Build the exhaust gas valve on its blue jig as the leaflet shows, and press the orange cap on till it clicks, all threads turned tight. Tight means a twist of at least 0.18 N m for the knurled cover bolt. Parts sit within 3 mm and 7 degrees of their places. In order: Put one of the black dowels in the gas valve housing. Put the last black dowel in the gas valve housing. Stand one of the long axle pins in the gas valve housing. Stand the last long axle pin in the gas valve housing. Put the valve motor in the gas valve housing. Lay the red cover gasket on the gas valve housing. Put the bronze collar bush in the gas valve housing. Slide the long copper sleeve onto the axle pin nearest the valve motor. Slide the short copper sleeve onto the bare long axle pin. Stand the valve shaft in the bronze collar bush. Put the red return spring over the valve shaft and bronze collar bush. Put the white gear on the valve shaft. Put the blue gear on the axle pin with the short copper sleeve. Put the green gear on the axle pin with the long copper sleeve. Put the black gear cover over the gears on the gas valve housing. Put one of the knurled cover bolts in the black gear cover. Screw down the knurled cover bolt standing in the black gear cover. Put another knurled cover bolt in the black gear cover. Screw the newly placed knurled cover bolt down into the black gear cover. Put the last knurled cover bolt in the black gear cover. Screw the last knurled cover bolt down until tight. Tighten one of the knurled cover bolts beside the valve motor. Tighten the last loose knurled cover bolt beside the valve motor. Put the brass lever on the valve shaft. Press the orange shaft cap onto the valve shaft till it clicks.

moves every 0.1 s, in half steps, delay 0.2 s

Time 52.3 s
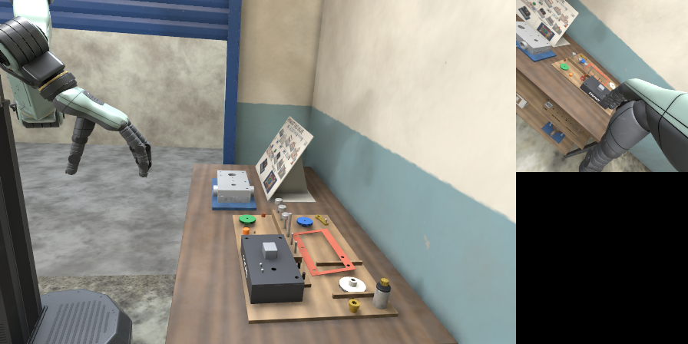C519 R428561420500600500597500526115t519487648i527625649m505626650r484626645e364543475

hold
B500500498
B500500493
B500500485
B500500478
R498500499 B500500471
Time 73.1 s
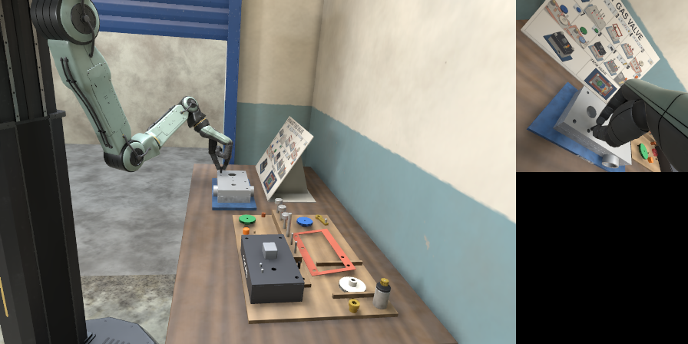C519 R472610581508598482600493504000t520545649i522567650m508553576r487551567e402583513

hold
R497504498504500497500
R494508499
R494508499502500497500
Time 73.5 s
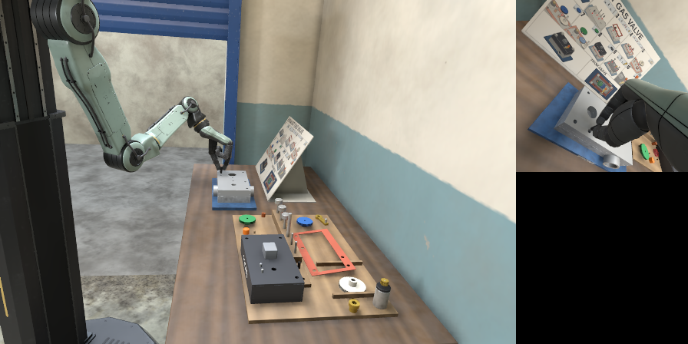C519 R472610581508598483600493504000t520545649i522567650m508553576r487551567e402583513

R498506499501500498500
R500508500
R500508500
hold
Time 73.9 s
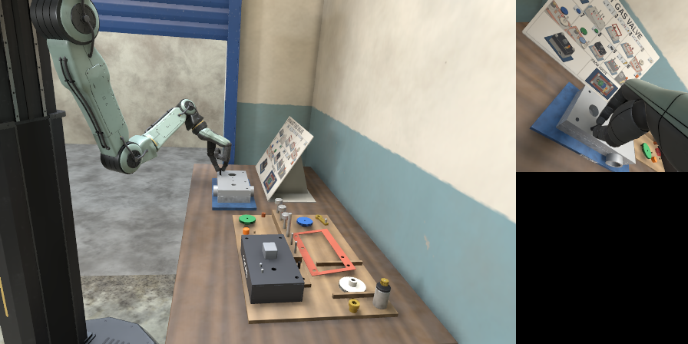C519 R471612581510598485600491503000t520545649i522567650m508553576r487551567e400584511

hold
hold
R500496500
R498488499
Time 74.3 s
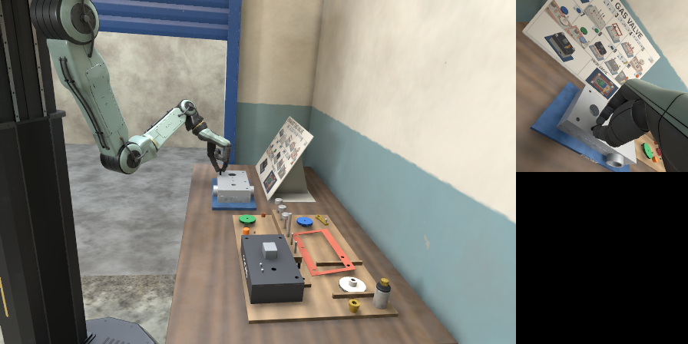C519 R471612581510598485600491503000t519545649i522567650m508553576r487551567e400584511

R500488500
hold
hold
hold
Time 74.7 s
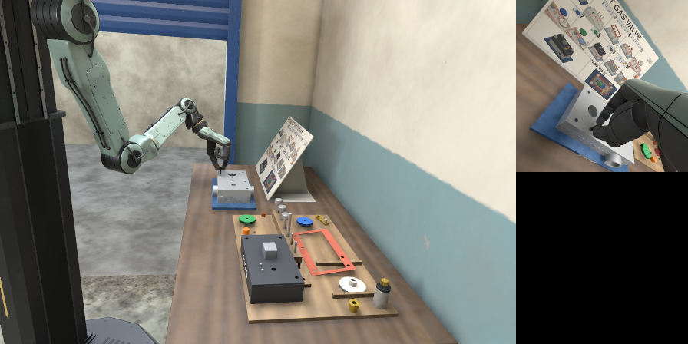C519 R471610581509598485600491503000t520545649i522567650m508553576r487551567e401584511

R501506498
R503510499
R503512499
R501510498
hold
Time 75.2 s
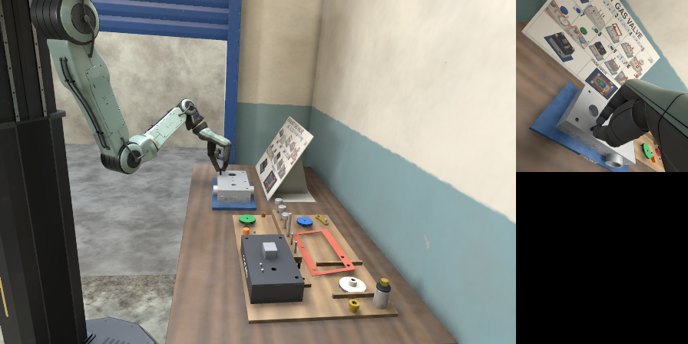C519 R472612581509598485600491503000t520545649i522567650m508553576r487551567e401584511

hold
hold
R500504500
R500508500
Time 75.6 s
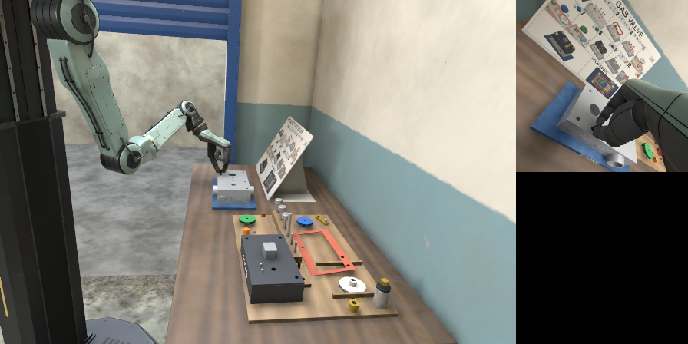C519 R472613581509598485600491503000t520545649i522567650m508553576r487551567e400584510

R500510500
R500508500
R500504500
hold
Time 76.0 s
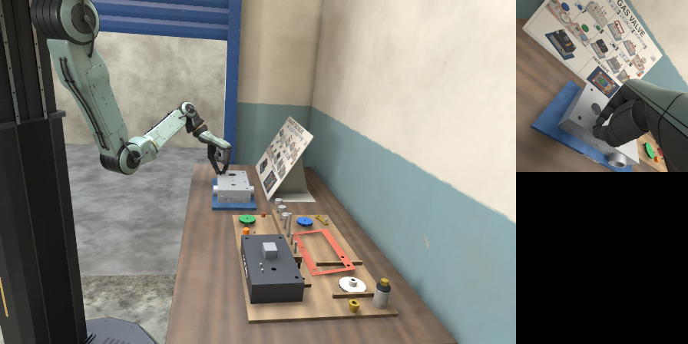C519 R472615581509598484600491503000t520545649i522567650m508553576r487551567e400584510

R500500500
hold
Rt501506498i501495498m500501500r500501500
Rt500502500i500498500m500501500r500501500
Rt500499500i500501500m500499500r500499500
Rm500499500r500499500
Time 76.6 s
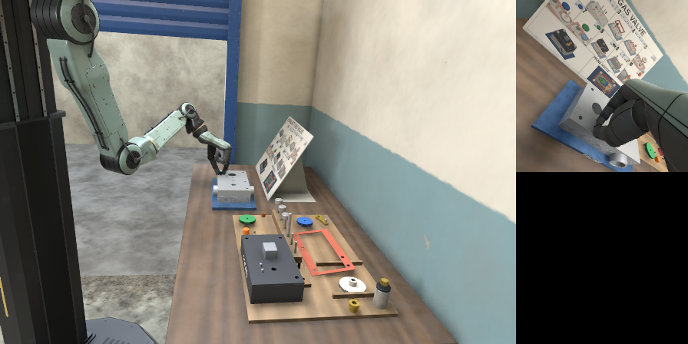C519 R472615581509598485600491503000t520545649i522568650m508554576r487551567e400584510

Rt500499500i500501500
Rt500499500i500501500
Rt500497500i499503500
Rt500495500i499505500m500500502r500499504
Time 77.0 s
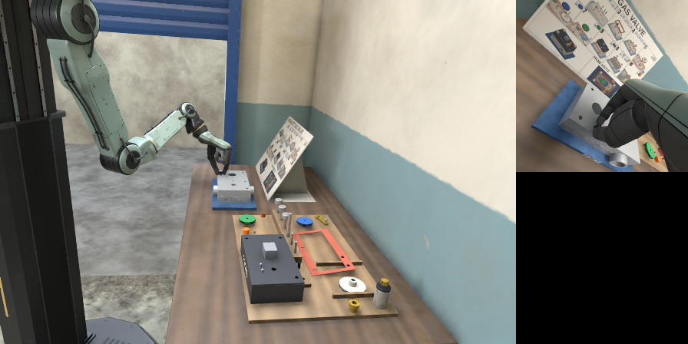C519 R472615581509598485600491503000t519543649i522569650m508553576r487551567e400584510

Rm500500505r500499506
Rm500497507r500497508
Rm500499508r500499507
Rr500500506
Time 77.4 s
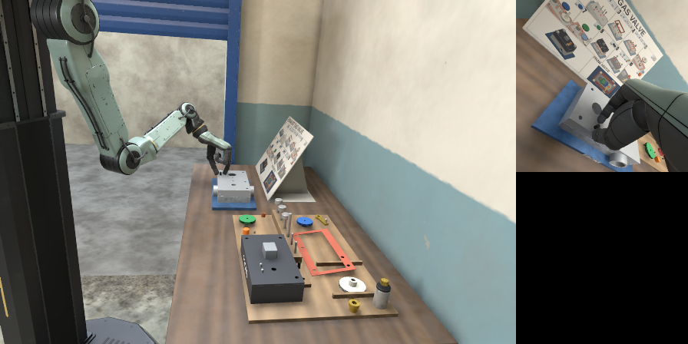C519 R472615581509598485600491503005t519539649i521574650m508553578r487550571e400584510

Rt500499500m500502504
Rm500500503r500500502
R500490500m499500503e500492500
R500474500e500474500
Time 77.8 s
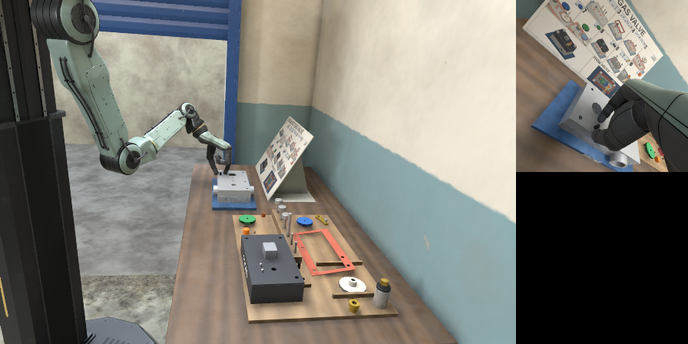C519 R472615581509598485600491503006t519538649i521575650m508552586r487549579e400584510

R500458500e500460500
R500456500e500456500
R500462500e498458499
R500474500e499470497
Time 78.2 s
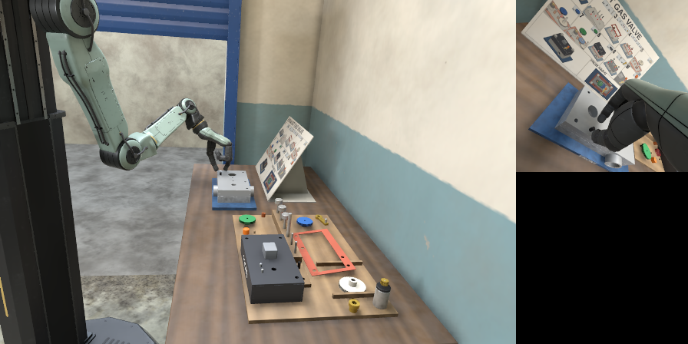C519 R472609581509598485600491503007t519537649i521575650m508552589r487548580e400579510

hold
hold
hold
hold
